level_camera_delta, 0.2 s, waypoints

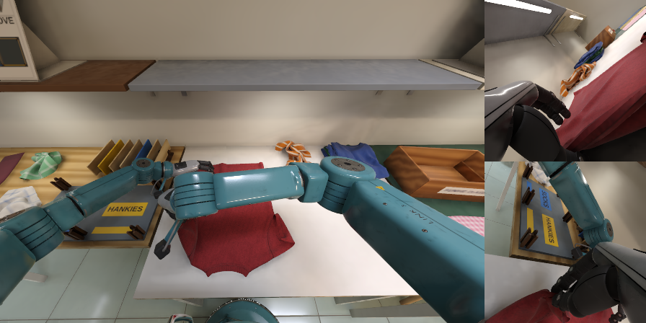R -167 425 198, 0 100 0, -79 0 61, 0, tips 15 41 124, 23 52 126, 5 40 122. L -155 526 421, 46 86 21, -78 50 -37, 55, tips 15 -12 125, 21 -82 125, 4 -83 126. Base. Head 0 46. Camera 1339, 0 72 70, 100 0 0

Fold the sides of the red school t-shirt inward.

R500500500t504530485i495477489m501496498 L500500510500500500501t500500500i500500501m500500500 B500500500 E500499
